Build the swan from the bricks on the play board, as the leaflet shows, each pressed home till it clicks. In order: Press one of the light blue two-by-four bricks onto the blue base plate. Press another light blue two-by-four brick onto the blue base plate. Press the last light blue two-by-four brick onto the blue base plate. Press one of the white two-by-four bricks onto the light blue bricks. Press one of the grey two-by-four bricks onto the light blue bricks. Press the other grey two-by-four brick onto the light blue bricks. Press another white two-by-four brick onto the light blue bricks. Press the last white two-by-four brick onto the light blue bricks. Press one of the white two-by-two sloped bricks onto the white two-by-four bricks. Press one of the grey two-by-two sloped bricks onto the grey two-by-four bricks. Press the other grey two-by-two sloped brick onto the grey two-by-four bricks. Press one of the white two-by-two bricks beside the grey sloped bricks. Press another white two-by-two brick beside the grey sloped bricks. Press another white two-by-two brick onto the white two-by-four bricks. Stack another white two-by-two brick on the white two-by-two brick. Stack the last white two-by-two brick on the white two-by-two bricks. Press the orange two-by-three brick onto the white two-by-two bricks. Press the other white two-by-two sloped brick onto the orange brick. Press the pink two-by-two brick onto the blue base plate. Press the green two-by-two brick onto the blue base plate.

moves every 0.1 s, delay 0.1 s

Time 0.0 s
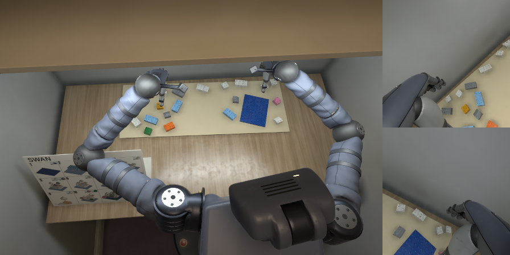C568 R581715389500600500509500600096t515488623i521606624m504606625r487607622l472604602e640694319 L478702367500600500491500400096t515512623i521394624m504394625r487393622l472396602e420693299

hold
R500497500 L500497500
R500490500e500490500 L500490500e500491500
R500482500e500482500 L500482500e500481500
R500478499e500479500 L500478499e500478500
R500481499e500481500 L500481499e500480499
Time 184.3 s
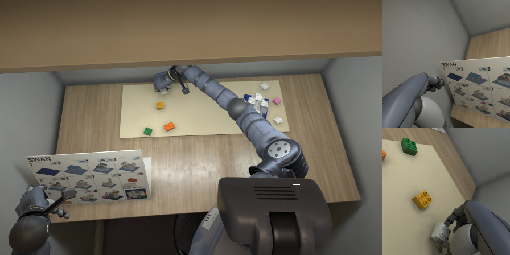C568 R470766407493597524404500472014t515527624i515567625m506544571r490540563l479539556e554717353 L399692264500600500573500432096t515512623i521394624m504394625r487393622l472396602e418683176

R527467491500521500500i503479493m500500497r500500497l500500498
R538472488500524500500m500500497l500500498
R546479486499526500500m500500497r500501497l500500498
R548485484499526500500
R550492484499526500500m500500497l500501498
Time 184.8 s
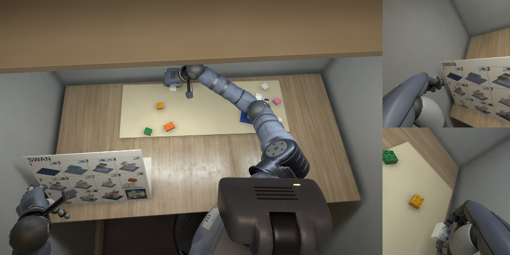C568 R486750401503597525401500512014t515526624i515567625m506544566r490540558l479540553e577720352 L399692264500600500573500432096t515512623i521394624m504394625r487393622l472396602e418683176

R550497484500526500500m500501498r499501499
R551499484500526500500
R551500484499526499500
R552501485499526499500r500502499l500501500e534503480
R552501485499526499500
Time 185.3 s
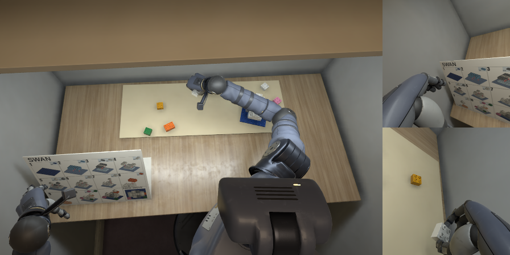C568 R514748391514597521418499557014t515526624i515567625m506545563r490541557l478541551e601722343 L399692264500600500573500432096t515512623i521394624m504394625r487393622l472396602e418683176

R552501485499526499500
R552501485500526499500
R552501485500526499500
R552501485499526499500
R553501485499526499500
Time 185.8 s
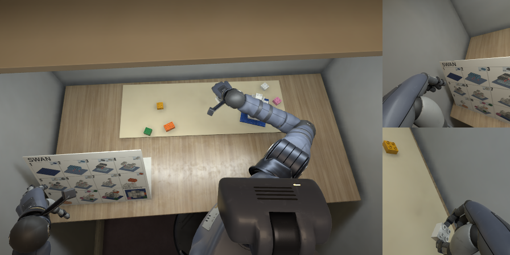C568 R542748382521597512454499589015t515526624i515567625m506545563r490543556l478542551e617722330 L399692264500600500573500432096t515512623i521394624m504394625r487393622l472396602e418683176

R553502485499526499500
R553502485499527499500
R552502485499526499500
R547503487499523499500
R539504489499519499500
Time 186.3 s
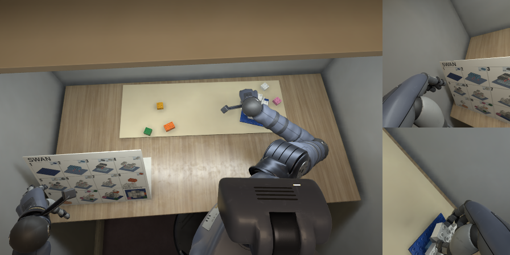C568 R570747373524597501500499600015t515526624i515567625m506545563r490543556l478542551e626725311 L399692264500600500573500432096t515512623i521394624m504394625r487393622l472396602e418683176

R528507492499515499500
R518509495499510499500
R509506497499505499500e502499494
R503502499e502498499
Re501499501
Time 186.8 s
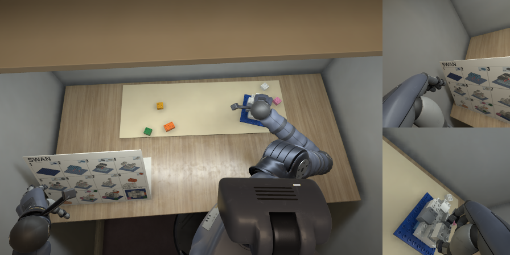C568 R584750369524597494524500597015t515526624i515567625m506545563r490543556l478542551e628726301 L399692264500600500573500432096t515512623i521394624m504394625r487393622l472396602e418683176

hold
R500501500
R500503501
R500505501
R500505501
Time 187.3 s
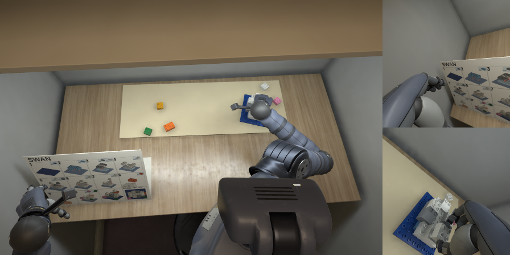C568 R584751369524597494524500597015t515526624i515567625m506545563r490543556l478542551e628726301 L399692264500600500573500432096t515512623i521394624m504394625r487393622l472396602e418683176

R501504500
R500504500
R500504500
R500504500
R500505500
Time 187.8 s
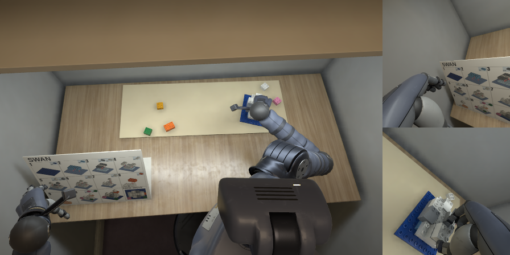C568 R584753369524597494524500597015t515526624i515567625m506545563r490543556l478542551e628726300 L399692264500600500573500432096t515512623i521394624m504394625r487393622l472396602e418683176

R501508500
R502509501
R502508501
hold
hold
R500503500
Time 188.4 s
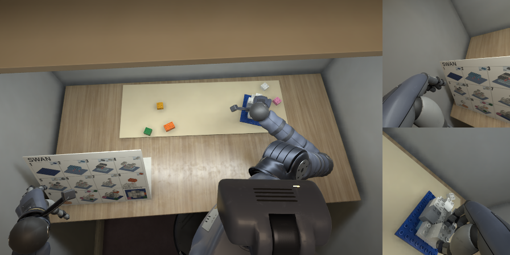C568 R584754369524597494524500597015t515526624i515566625m506545563r490543556l478542551e628726299 L399692263500600500573500432096t515512623i521394624m504394625r487393622l472396602e418683176

R499500500t501516496i502485496
Rt501505499i501494499
R500500500t500499500i500501500
Rt500498500i500502500
Rt500497500i500503500
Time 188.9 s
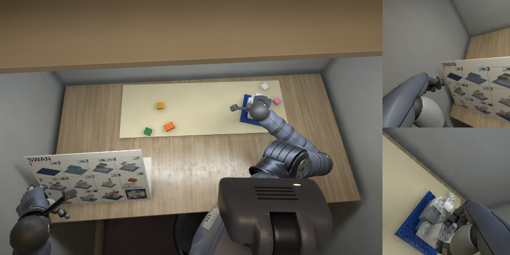C568 R584754369524597494524500597017t514525624i515568625m506545563r490543556l478542551e628727300 L399692264500600500573500432096t515512623i521394624m504394625r487393622l472396602e418683176

R499501500t500496500i500503500
Rt500495500i500505500m500499505r500498503l501498503
Rm500498507r500497504l500499503
R501499500t501498500m500499507r500498507l500499504
Rm500500506l500499502
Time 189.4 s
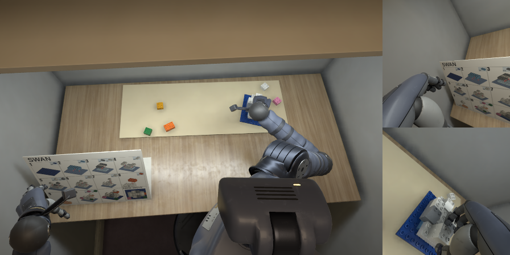C568 R583754369524597494524500597024t514519624i515574625m506543568r490541559l478541553e628727300 L399692264500600500573500432096t515512623i521394624m504394625r487393622l472396602e418683176

Rr500500504l500500502
Rl501498503
R500498500m500500501r500500502
R500491500l501499503
R501484501r500500501
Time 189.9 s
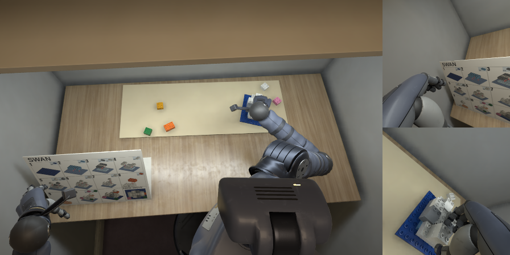C568 R584754369524597494524500597025t515519624i515575625m506543574r490540565l479539558e628727300 L399692264500600500573500432096t515512623i521394624m504394625r487393622l472396602e418683176

R504480509502504504500
R509479518503509509500t500497500i500503500e495503507
R515485530504513512500
R519493539505515514500
R521500542506516515500
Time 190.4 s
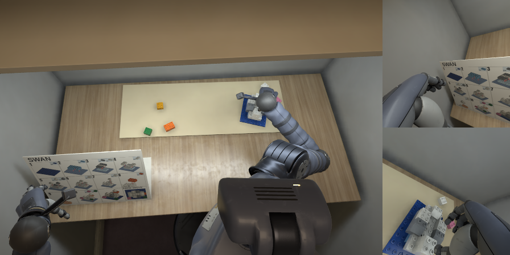C568 R587744377513599496536499593028t515517624i515577625m506543574r490540566l479539559e626728303 L399692264500600500573500432096t515512623i521394624m504394625r487393622l472396602e418683176

R521503542508516515500
R521506542509516514500e487509506
R520509541510516513500e486508506
R519515539511516512500e483511503
R518522535511516512500e481513500
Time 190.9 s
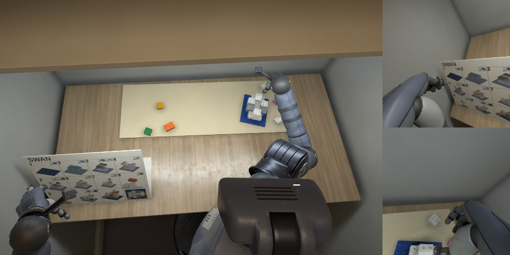C568 R598746400486598511562501579030t515516624i515578625m506543574r490540566l479539559e617733307 L399692264500600500573500432096t515512623i521394624m504394625r487393622l472396602e418683176

R514526526510514510500
R508528516509512508500
R504525508508509505500
R501519503506506503500
R500510500
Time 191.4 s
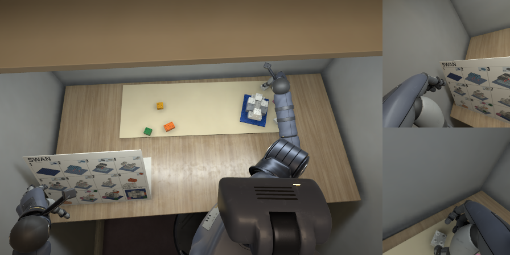C568 R604759413474591532579501562030t515516624i515578625m506543574r490540566l479539559e608740305 L399692264500600500573500432096t515512623i521394624m504394625r487393622l472396602e418683176

R500503499501501500500
hold
hold
R499507501
R499514502t500505500i500496500
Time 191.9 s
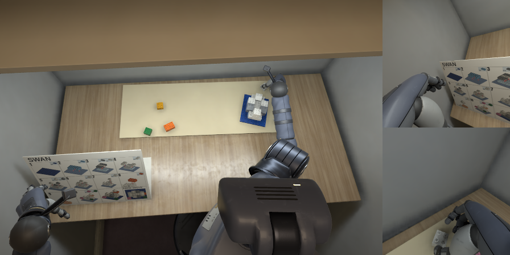C568 R604762413474590535580500560030t515516624i515578625m506543574r490540566l479539559e606742304 L399692264500600500573500432096t515512623i521394624m504394625r487393622l472396602e418683176

R500516501t500506500i500495500
R500514500i500495500
R500511500t500504500i500496500
R500508500t500504500i500496500
Rt500504500i500496500
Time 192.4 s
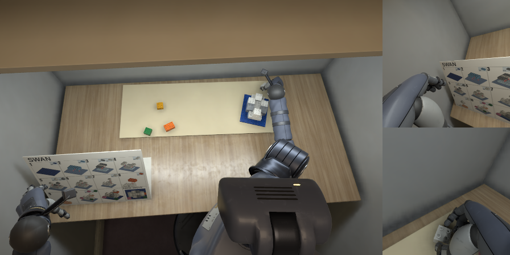C568 R604769413474590535580500560021t515522624i515572625m507543574r490540566l479539559e604743302 L399692264500600500573500432096t515512623i521394624m504394625r487393622l472396602e418683176

Rt500504500i500496500
Rt500504500i500495500
Rt500504499i501496499
R500499500t501512497i502488497m500500498r500500498l500501498
R500492500500498500500t502519494i503481494m500500497r500500497l501500497
R500483499500496500500t502521494i503480494m500500497r500500497l501500497e511494502
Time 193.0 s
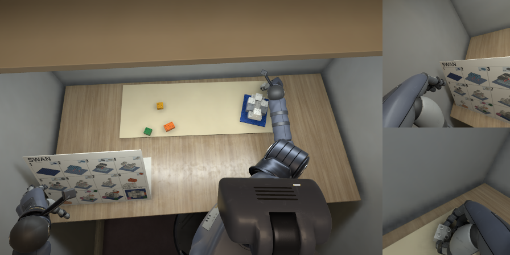C568 R604770413474590535580500560015t515526624i515568625m507543573r490540566l479539559e604743302 L399692264500600500573500432096t515512623i521394624m504394625r487393622l472396602e418683176

R499474497500493500500i503479494m500500497r500500497l501500497e517491501
R498467493500490500500m500500497r500500497e520490500
R495463485500488500500m500500497r500500497l500500498e521490494
R491464476500486500500m500500497r500500497l500500498e521490488
R487470468500485501500e519491480
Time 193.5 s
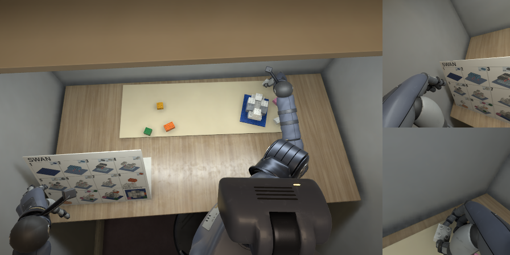C568 R602755410470590531570499571014t515527624i516567625m507543568r490540561l479539555e612739301 L399692264500600500573500432096t515512623i521394624m504394625r487393622l472396602e418683176

R485477462499485501500i502480493m500500497r500501497l500501498
R484484459499485500500
R483490457500485500500
R482495457500485501500t502521494m500501498r500501499l500501499
R483498457500485501500
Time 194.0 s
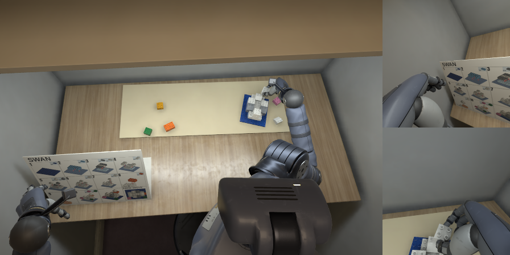C568 R593744389462590521548500588014t515526624i515567625m507543564r490541557l479540552e620735287 L399692264500600500573500432096t515512623i521394624m504394625r487393622l472396602e418683176

R485501462500486500500
R487502468500489500500r499501499l500501500
R491505478499492501500
R494508487499494501500
R497506494
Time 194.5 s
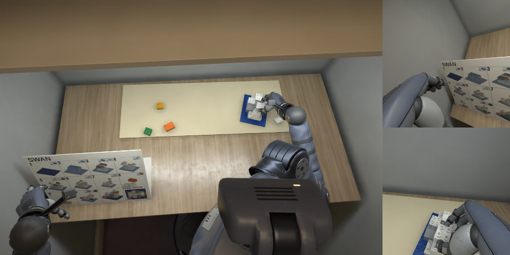C568 R585744370458590512527500596014t516526624i515567625m507544563r490542556l478542551e621731269 L399692264500600500573500432096t515512623i521394624m504394625r487393622l472396602e418683176

hold
hold
hold
R501503500
R501506500501499499500
R501506500
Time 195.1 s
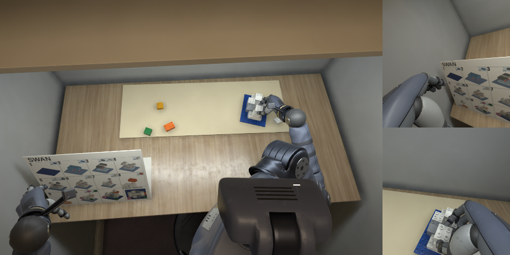C568 R584746369458590511525500597014t516526624i515567625m507544563r490542556l478542551e621731267 L399692264500600500573500432096t515512623i521394624m504394625r487393622l472396602e418683176

R501505500
R500504500
R500504500
R500504500
R500505500
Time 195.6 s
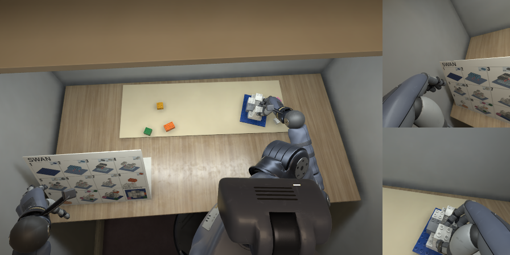C568 R585749369458590511524499597014t516526624i515567625m507544563r490542556l478542551e620731266 L399692264500600500573500432096t515512623i521394624m504394625r487393622l472396602e418683176

R501508500
R501509501
R501508501
hold
Rt500521493m500501500r500501500
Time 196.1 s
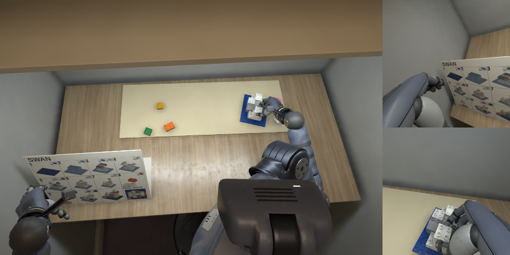C568 R585750369458590512524499597015t516526624i515567625m507545563r490543556l478542551e619731265 L399692263500600500573500432096t515512623i521394624m504394625r487393622l472396602e418683176

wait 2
R501503500
R500500500t499516496i502485496
R500500500t500505499i501495499
R501500500t500499500i500501500
Rt501498500i500502500
Rt500497500i500503500
